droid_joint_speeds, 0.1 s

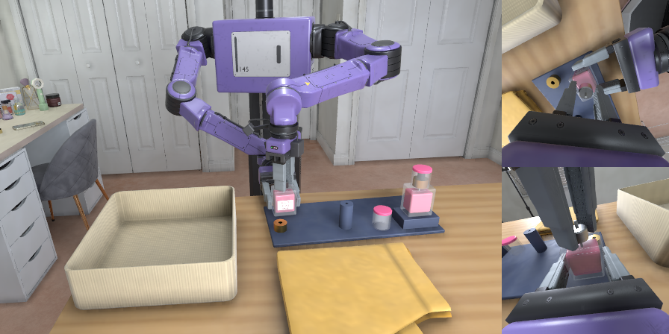R joints 63 0 69 75 -40 72 91, 567 143 39, 91 33 -25, 34 -94 0, 62. L joints 84 31 85 79 -64 -98 151, 571 145 95, 0 0 -100, -95 30 1, 34. Torso joints 792. Camera 1398 271 491, -89 -23 -39, -23 97 -4

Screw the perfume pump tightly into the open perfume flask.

[0.00, 0.00, 0.00, 0.00, -0.01, 0.01, 0.00, 0.45, 0.01, 0.01, -0.01, 0.01, 0.00, 0.01, 0.00, 0.64, 0.003]
